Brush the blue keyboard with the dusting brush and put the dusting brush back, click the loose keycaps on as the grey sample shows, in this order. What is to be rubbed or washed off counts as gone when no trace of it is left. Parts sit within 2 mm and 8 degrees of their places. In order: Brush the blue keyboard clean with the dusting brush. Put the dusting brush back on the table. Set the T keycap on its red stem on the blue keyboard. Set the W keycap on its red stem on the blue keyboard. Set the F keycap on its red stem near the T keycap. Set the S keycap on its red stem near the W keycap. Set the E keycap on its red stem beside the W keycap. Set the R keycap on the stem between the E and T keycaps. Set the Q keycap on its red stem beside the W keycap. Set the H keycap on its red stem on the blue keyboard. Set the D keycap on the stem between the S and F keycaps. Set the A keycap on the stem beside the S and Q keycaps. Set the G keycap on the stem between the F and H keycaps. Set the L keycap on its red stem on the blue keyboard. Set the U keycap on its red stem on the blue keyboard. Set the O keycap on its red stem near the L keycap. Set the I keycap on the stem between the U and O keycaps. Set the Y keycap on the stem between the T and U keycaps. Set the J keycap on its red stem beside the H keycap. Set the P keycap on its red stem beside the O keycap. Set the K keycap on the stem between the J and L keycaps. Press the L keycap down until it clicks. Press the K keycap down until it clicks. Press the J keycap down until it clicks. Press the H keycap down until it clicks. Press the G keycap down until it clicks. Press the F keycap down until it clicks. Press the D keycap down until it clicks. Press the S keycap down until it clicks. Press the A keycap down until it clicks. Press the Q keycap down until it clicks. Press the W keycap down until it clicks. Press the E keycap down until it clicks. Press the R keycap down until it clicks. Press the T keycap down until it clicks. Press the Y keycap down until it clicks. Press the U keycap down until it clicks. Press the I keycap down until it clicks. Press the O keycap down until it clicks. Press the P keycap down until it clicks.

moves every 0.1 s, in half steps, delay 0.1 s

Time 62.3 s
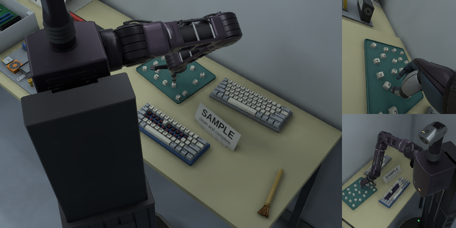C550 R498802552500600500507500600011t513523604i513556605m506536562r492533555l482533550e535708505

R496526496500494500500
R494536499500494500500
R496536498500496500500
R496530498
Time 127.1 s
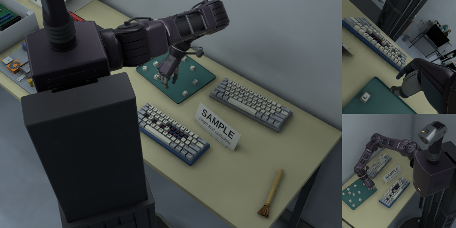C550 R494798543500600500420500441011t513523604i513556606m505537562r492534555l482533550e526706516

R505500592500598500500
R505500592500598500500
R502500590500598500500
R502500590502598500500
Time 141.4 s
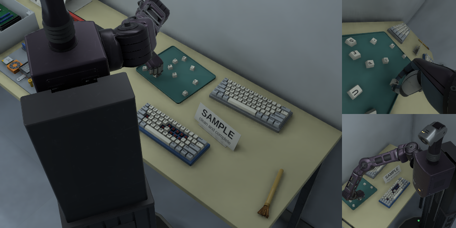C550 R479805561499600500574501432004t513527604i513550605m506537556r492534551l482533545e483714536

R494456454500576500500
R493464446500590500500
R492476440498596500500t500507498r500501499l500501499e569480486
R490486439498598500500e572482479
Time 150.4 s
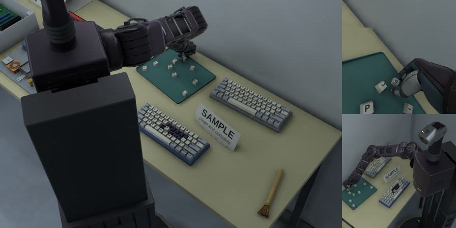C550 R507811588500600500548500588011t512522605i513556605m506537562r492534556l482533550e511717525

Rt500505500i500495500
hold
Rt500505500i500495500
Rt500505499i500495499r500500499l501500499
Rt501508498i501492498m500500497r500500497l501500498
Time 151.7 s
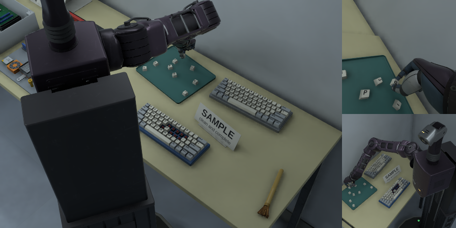C550 R506801583501600500525500597004t513527605i513551606m506537556r492534551l482533546e522708520

R483484427500402500500i500497499r500500502
R483494429498402500500t500502499m500500503l500500502
R483500429498400500500t501506499i501495499
R483500429498400502500t501508498i501492498m500500499r500500499l500500499
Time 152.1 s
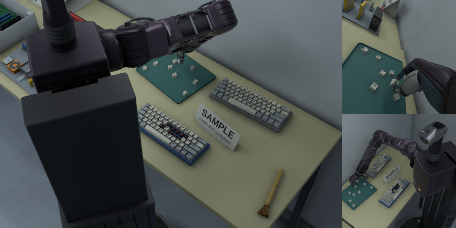C550 R503797568501600500455500589005t512527604i513551606m506537559r492534552l482534547e533701511

R483502427498400502500t501509498i501492497m500500497r500500498e505496493
R483500427498402500500t501507498l501501498e502502498
R485502427498402498500t501506499i501495499r500501499
R483500427498400500500t501507498i501493498
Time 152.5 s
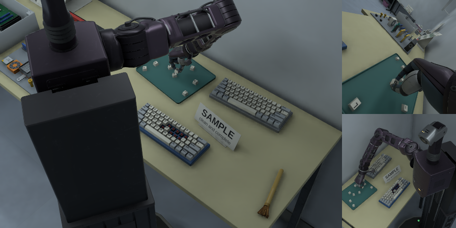C550 R500797556500600501413500549003t513527605i513550605m506537557r492534550l482534546e534700510

R483500429498400500500t501508498i501492498
R483500427498400500500t501506498i501493498
R483500429498402498500t500505499i501495499l500499500
R483500429498402498500t500504499i501496499m499500501e487508513
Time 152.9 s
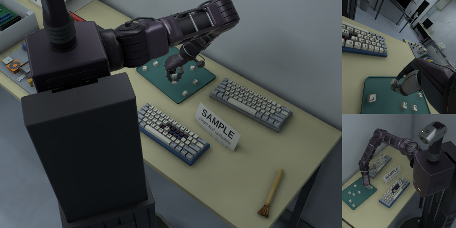C550 R497797540500600501403500476004t513527605i513551606m506537556r492535550l482535545e531700513

R483500429498402500500t500503499m499500502r500499501l500499501
R485500427498402500500i500497499r500499502l500500502
R483500429500402500500m500500502r500499502l500500502e484504518
R481500429500400498500t501503499m500500502r500500502e482508518
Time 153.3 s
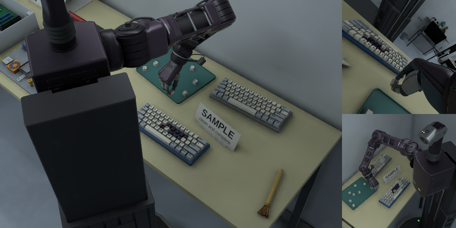C550 R494797528499600501432500426004t512527605i513551606m505537558r492534551l482534546e530701515

R483500429500400498500t501504499i501496499e480512518
R483500429498400498500t501506499i501494498e476520518
R483500427498400498500t500508498i501492497m500500498r500500498l500500499
R483502429500402498500t500509498i501491497l500500498
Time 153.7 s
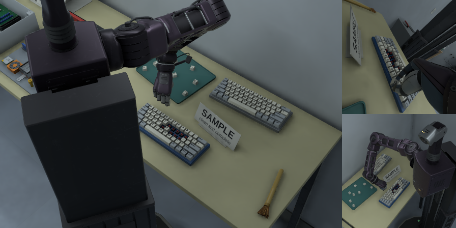C550 R491798513499600500502500400004t513527605i513551606m505537560r492534553l482534548e525704519

R484504431500406500500i501492498m500500497
R484506435500410500500t501509498r499500498l500501498
R487510447500426498500t501508498m500500497e448530529
R490516461500446498500t501506498i501494498m500500498r500501499
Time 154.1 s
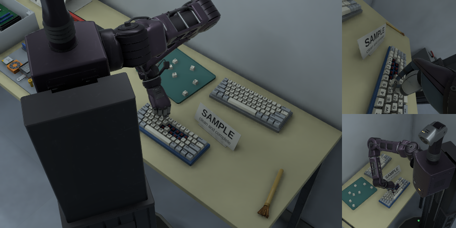C550 R488798501499600500556501417003t512528605i513551606m505537557r492534550l482534546e518708523

R494516476500470500500t501505499i501495499m501500500
R497514488500488500500t501504499i501496499m500500502r500500501l501499501
Rt500503499i500497499m500500503r500500502l501499502
Rr500499502
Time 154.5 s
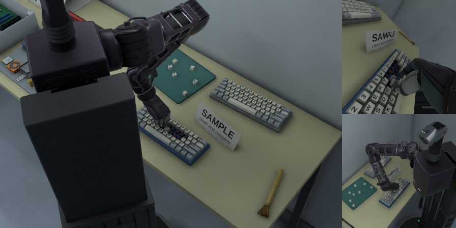C550 R487801496499600500576501434004t513527605i513551606m506537556r492535550l482534545e512713526

R498500500500500500500i500497499m500500502r500500502l500500502
Rt501503499m500500502r500500502
hold
Rt501505499i501495499
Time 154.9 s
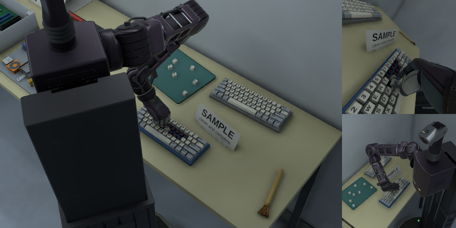C550 R487802496499600500576501435004t513527605i513551606m506537559r492534553l482534548e511713526

Rt500508498i501492497m500500499r500500499l500500499
R500500500500502500500m500500497r500500498l500500498
R500504500500504500500t500507498i501493498r500500498
R500506500500506500500t501508498i501493498m500500498r500500498l500500498
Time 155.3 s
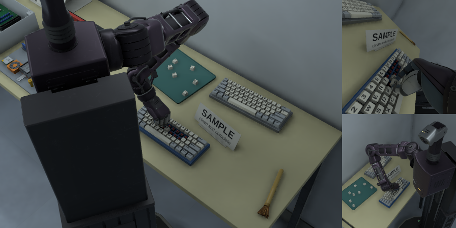C550 R487802496499600500575501434003t512527605i513550605m506537558r492535552l482534547e512713526

R500508498i501492498m500500498r500501498
R500506500l500501499
R500506500r500501498
Rt501506498i501494498r500500499
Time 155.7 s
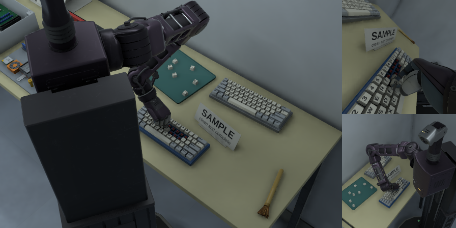C550 R487803496499600500574501432003t512527605i513550606m506537555r492535549l482534545e512714525

Rt501505499i501495499r500500501l501500500
Rt501504499i501497499m500500501r500499502l501499501
Rm500500502l500499502
Rt500504499m500500503r500499502l500499502
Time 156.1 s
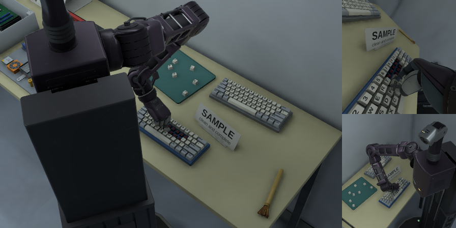C550 R487804496499600500574501432004t513527605i513550606m506537556r492535550l482534545e512714525

Ri500497499
Rt500507498i500494498
Rt501509498i501493498m500500499r500501499l500500499
R498502500i501492498m500500498r500501498
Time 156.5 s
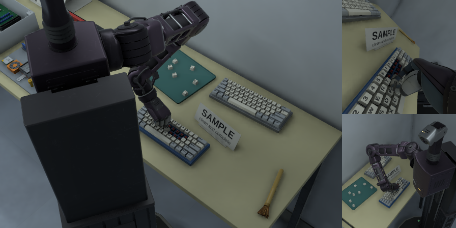C550 R487804496499600500574501432004t512527605i513550605m506537558r492534552l482533547e512714525

Rm500500497l500501498
Rt501508498i501493498r499500498
Rt501506498i501495498
Rt501505499i501496499m500500501r500500501
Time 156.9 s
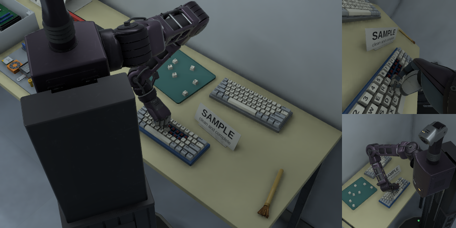C550 R487804496500600500574500432003t513527605i513550606m506537556r492535550l482534545e512714525

Rt500503499i500498499m500500501r500500501
Rt500501500i500499500m499500500
Rt500498500i500501500m500500499r500500499
Rt500496500i500504500
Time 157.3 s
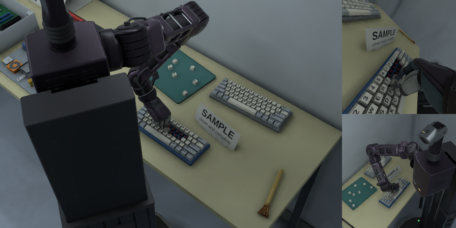C550 R487804496499600500574500432005t513527605i513551605m505537556r491535550l482534545e512714525

Rt500495500i499506500m500500501r500500501l500500501
Ri499507500m500501503r500499503l500500502
Rt500496500r500499504l500500502
Ri499504500m500501503r500499504
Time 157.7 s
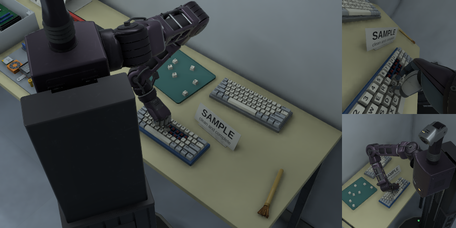C550 R487804496499600500574501432011t512523605i513555605m506538557r492534552l482534546e512714525

R498498498t500497500r500500502l500500501
R498492498r500500502l500500501
R496482496t501500500m500500501l500500501
R491466491t500502500i500498500l500500501
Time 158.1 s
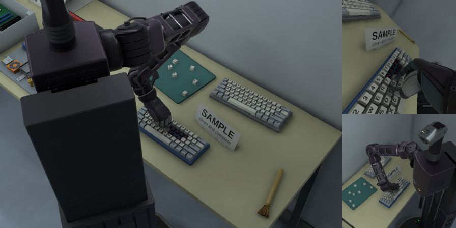C550 R487803496499600500574501432015t512520605i512558605m506538560r492534555l481534547e512713525

R489456485m500500501l501499502
R487458485
R489470489m500499501
R493484493
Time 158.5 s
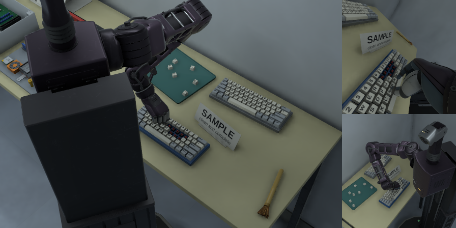C550 R485795494499600500574501432012t512522605i512557605m506538560r492534555l482533549e514710526

hold
Rm499500501
hold
Rm500500501
R498500500 B502506501
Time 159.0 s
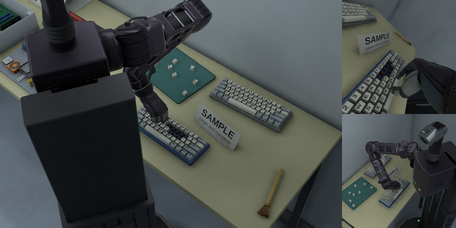C550 R485794493499600500574501432012t512522605i512557605m505537562r492534555l482533549e514710526

B505517502
B510531503
B514544505
B517554506
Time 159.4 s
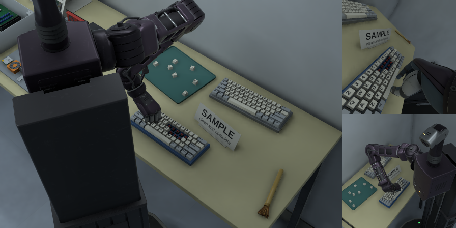C550 R476794493499600500574501433012t512522605i512557605m506537562r492534555l482533550e506710526

B519559507
B519560507
B518557506
B516550505
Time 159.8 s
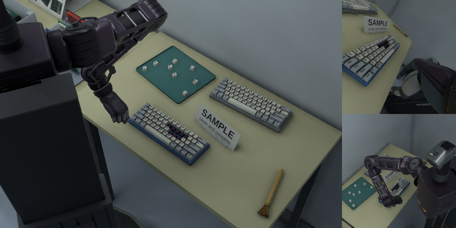C550 R446794494500600500576500435012t512522605i512557605m506537562r492534555l482533549e474710527

B513541504
B508527503
B504512502
hold
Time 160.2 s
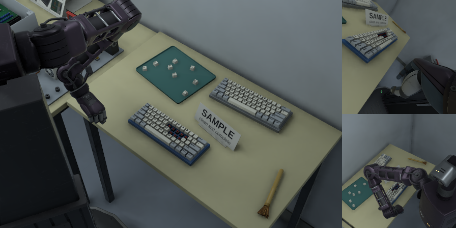C550 R432794493500600500576500435012t512522605i512557605m506537562r492534555l482533549e461710527

hold
hold
hold
hold
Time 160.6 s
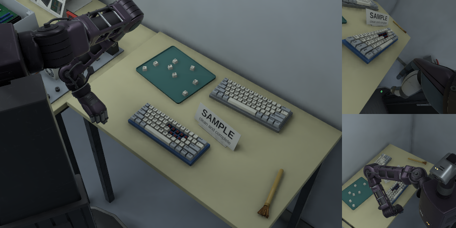C550 R433794494499600500576501435012t512522605i512557605m506537562r492534555l482533550e461710527

hold
R497502494498502502500
R493502485492508503500
R481504474486514505500
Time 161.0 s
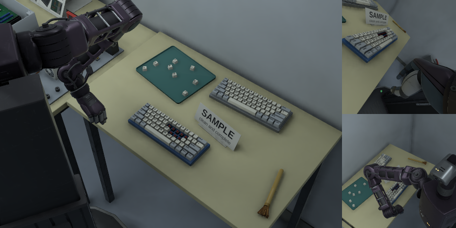C550 R433794493498600499576501434012t512522605i512557605m506537562r492534555l482533550e461710527

R471504465483522510500e513516485
R462504455479528514500e520520478
R453502450473536517500e524520476
R443500449470544519500e524520474
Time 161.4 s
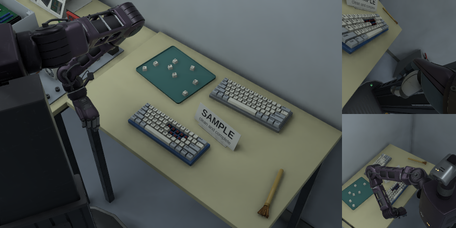C550 R425795484489598485562495421012t512522605i512557605m506537562r492534555l482533550e463714523

R431494454470552523500e527522467
R420490463468562525500e533522463
R414486480468572527500e534520459
R412486502472580527500e538516454
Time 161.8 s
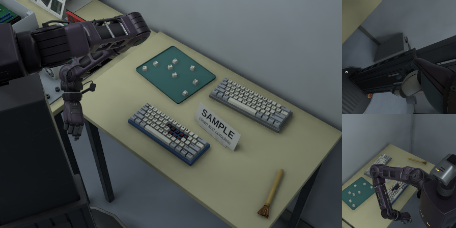C550 R410793476465590474527483405012t512522605i512557605m506537562r492534555l482533550e469719517

R416486530476588522500e540514450
R425490561480596520500e543510446
R445496596485604513500e545504444
R474506627493612507500e545496444
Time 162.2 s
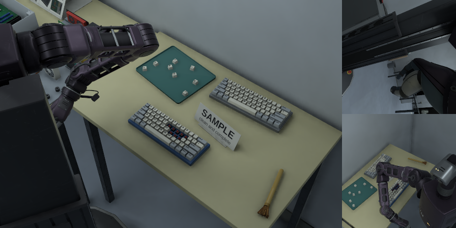C550 R395791487443582492469470410012t512522605i512557605m506537562r492534555l482533550e476721507

R512516650498614496500e545488446
R558526667501616486500
R601532675504616478500
R639536676507616467500
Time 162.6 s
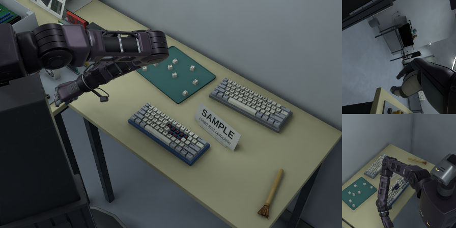C550 R404796520459586532413474458012t512522605i512557605m506537562r492534555l482533550e484718498

R660534670508614461500
R670526661508616461500
R673518651511620465500
R671508629513624471500e488554461
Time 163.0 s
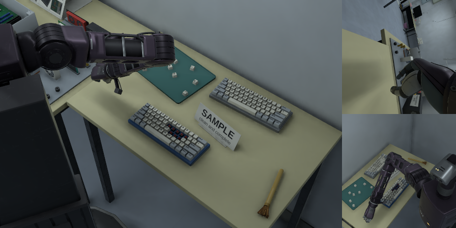C550 R434801549507588547403496523012t512522605i512557605m506537562r492534555l482533550e487716493

R672498596516628476500e477572452
R672492552517632484500e469580447
R672488512517636492500e463580447
R654488474514628501500e461574447
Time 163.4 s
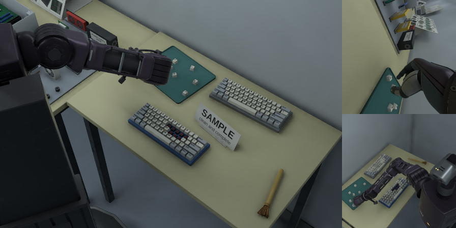C550 R470801566553581526455501589012t512522605i512557605m506537562r492534555l482533550e484727485

R624488450511614511500e461564451
R593486443510596521500e464552455
R566480450511576529500e470540461
R546476460511560533500e475530466
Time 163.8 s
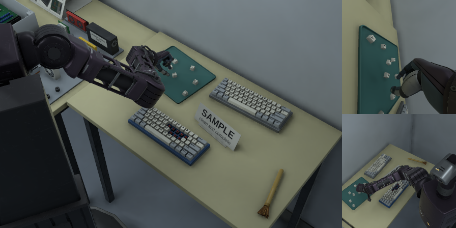C550 R494798555547587490531494595012t512522605i512557605m506537562r492534555l482533550e477740473

R537470466513548535500e479524470
R531468471515540533500e481520472
R529468471515534529500e483516473
R529470471515528527500e486514475
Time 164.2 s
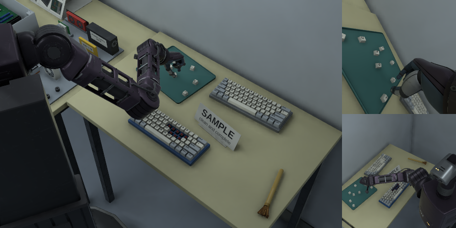C550 R500793549525596488556496583012t512522605i512557605m506537562r492534555l482533550e474743468

R527472471514524523500e488510475
R525474472514522519500e490510477
R522476474511518515500e490508481
R520480476509516513500e493506485
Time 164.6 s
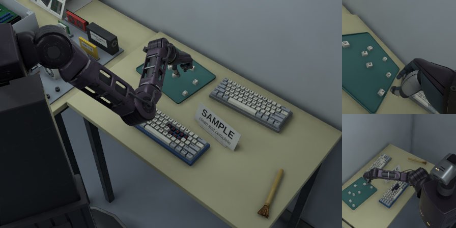C550 R505788544508600495570498572012t512522605i512557605m506537562r492534555l482533550e471746463

R514484481507512511500e493504489
R511488485507508507500
R505492489504506504500
R501496494
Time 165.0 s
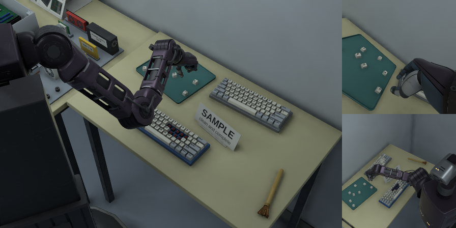C550 R508785540500600500575500566012t512522605i512557605m506537562r492534555l482533550e469747460

R500498498
hold
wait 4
R496498502
hold
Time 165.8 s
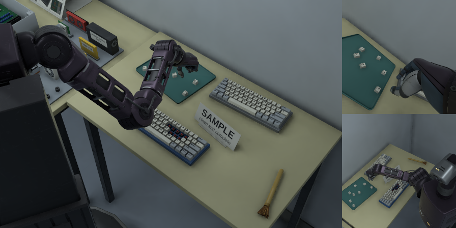C550 R508785540500600500575500566012t512522605i512557605m506537562r492534555l482533550e470747460

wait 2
R498500500
R498508500e500510502
R498524500e500526502
R498542500e500542502
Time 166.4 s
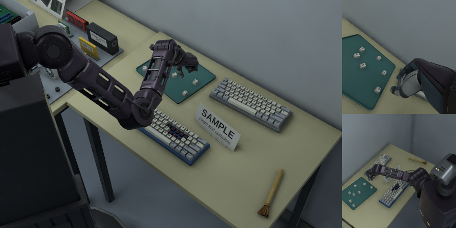C550 R508786540500600500575500566012t512522605i512557605m506537562r492534555l482533550e469749460

R498554500e498548502
R498556500e498548502
R498550500e498546502
R498542500e500544502
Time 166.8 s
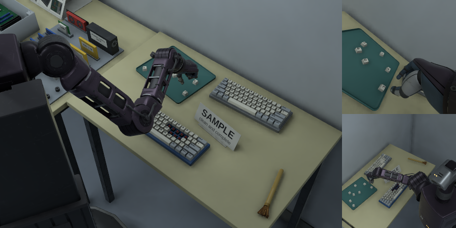C550 R508796540500600500576500566012t512522605i512557605m506537562r492534555l482533550e469759460

R498532500e504540502
Re506528499
hold
hold
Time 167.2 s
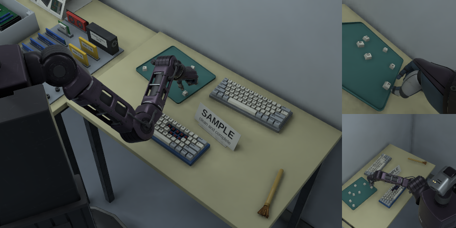C550 R508802540500600500575500566012t512522605i512557605m506537562r492534555l482533550e470764460

hold
hold
hold
R496508500500498500500
R494518503500496502500
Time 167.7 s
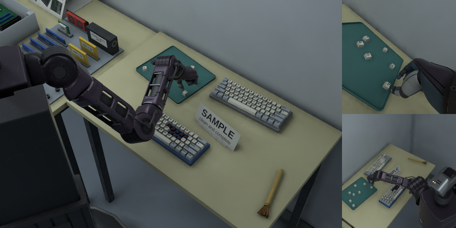C550 R508802540500600500575500566012t512522605i512557605m506537562r492534555l482533550e469764460

R494530503500494502500
R496534502500494500500
R496534502
R496528500500498500500
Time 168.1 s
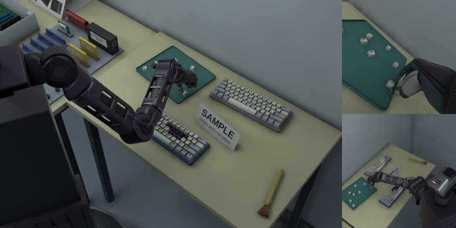C550 R508807540499600500573500568012t512522605i512557605m506537562r492534555l482533550e469765460

R496520500
R498512500
R498506500
hold
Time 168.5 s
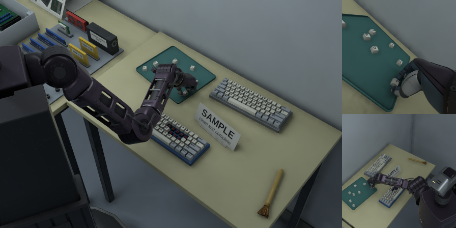C550 R507811540499600500573500569012t512522605i512557605m506537562r492534555l482533550e468766460

hold
hold
Rt500505500i500496500
hold
Rt500505500i500496500
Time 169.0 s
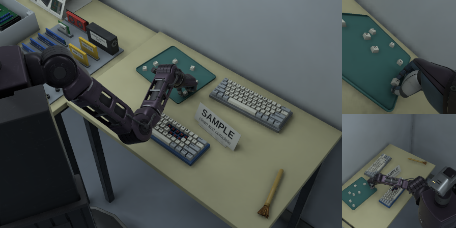C550 R507811540499600500573500569007t512526605i513554605m506537562r492534555l482533550e467766460

Rt500502500i500499500
Rt501506498i501494498m500500499r500500499l500500499
Rt501507498i501493498m500500497r500500497l500500498
R498496500t500507498i501493498
R498488500m500500497l500500498
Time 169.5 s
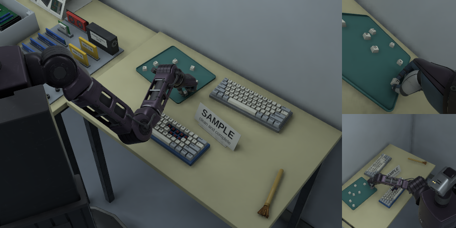C550 R507811540499600500573500569004t513528604i513552605m506537560r492534554l482533548e467766460

R498472496500496500500m500500497r500500498l501500498
R497452490500492500500t501507498r500500498
R496430478500480500500m500500497r500500498l500500498
R496408460500466500500
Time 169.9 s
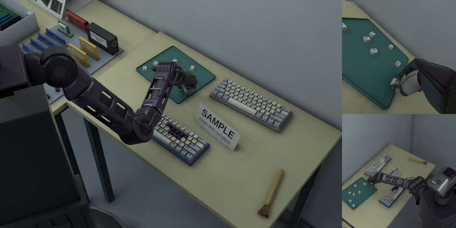C550 R507806540499600500571500571004t512528604i513552605m506537557r492534552l483533546e469765459

R492408436500446500500m500500498r500501498l500501499
R488424415500428500500
R487454399498414500500
R488478389498406500500e503442407
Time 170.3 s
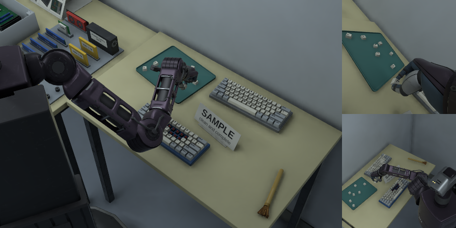C550 R506789526500600500537500593004t513528604i513552605m506537555r492534549l482534545e478749438

R487492383500400502500r500501499l500500499e483472429
R485500379502396502500e481480448
R485512385502400502500
R486532391500406502500e510458473
